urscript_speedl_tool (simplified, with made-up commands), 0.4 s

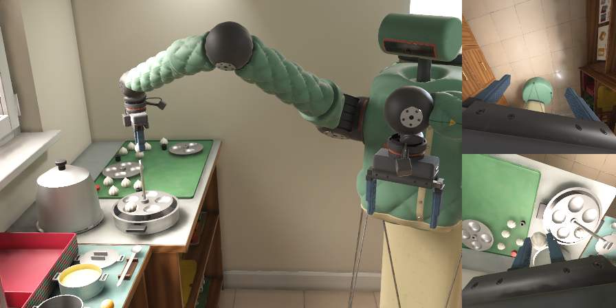R -329 619 1702, 0 100 0, 38 0 -93, 30. L 306 508 947, 0 100 0, -84 0 54, 110. Base. Camera 830, -2 36 93, 100 5 0

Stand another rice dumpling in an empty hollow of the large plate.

right: speedl(in_tool([-0.118, 0.137, -0.062, 0.00, 0.00, 0.00]), a=5)
right: rq_move(187)
left: speedl(in_tool([0.000, -0.001, 0.000, 0.00, 0.00, 0.00]), a=5)
left: rq_move(0)
set_base([0.000, 0.000, 0.000])
